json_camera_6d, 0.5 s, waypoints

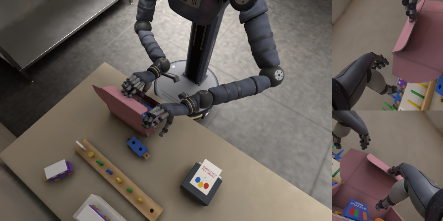R -135 -56 880, -54 84 2, -24 -13 -96, 96, tips 15 -12 123, 21 103 125, 4 107 125, -12 107 121, -28 105 102. L -44 66 751, -56 83 0, 68 45 58, 70, tips 15 -4 125, 21 -89 125, 4 -89 125, -12 -89 122, -27 -90 109. Base. Camera 898, 1 -46 -89
{"right": {"position": [-0.135, -0.056, 0.880], "rotation": [0.806, 0.527, -0.270, -0.236, -0.132, -0.963], "gripper": 0.096, "thumb": [0.015, -0.012, 0.123], "index": [0.021, 0.103, 0.125], "middle": [0.004, 0.107, 0.125], "ring": [-0.012, 0.107, 0.121], "little": [-0.028, 0.105, 0.102]}, "left": {"position": [-0.044, 0.066, 0.751], "rotation": [-0.481, -0.325, 0.814, 0.675, 0.455, 0.581], "gripper": 0.070, "thumb": [0.015, -0.004, 0.125], "index": [0.021, -0.089, 0.125], "middle": [0.004, -0.089, 0.125], "ring": [-0.012, -0.089, 0.122], "little": [-0.027, -0.090, 0.109]}, "base": [0.000, 0.000, 0.000]}

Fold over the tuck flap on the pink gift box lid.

{"right": {"position": [-0.120, -0.098, 0.870], "rotation": [0.805, 0.528, -0.270, -0.240, -0.127, -0.962], "gripper": 0.085, "thumb": [0.015, 0.000, 0.125], "index": [0.021, 0.099, 0.125], "middle": [0.004, 0.104, 0.125], "ring": [-0.012, 0.100, 0.122], "little": [-0.028, 0.100, 0.105]}, "left": {"position": [-0.045, 0.066, 0.752], "rotation": [-0.481, -0.327, 0.814, 0.676, 0.453, 0.582], "gripper": 0.070, "thumb": [0.015, -0.004, 0.125], "index": [0.021, -0.088, 0.125], "middle": [0.004, -0.089, 0.125], "ring": [-0.012, -0.089, 0.122], "little": [-0.027, -0.090, 0.109]}, "base": [0.000, 0.000, 0.000]}
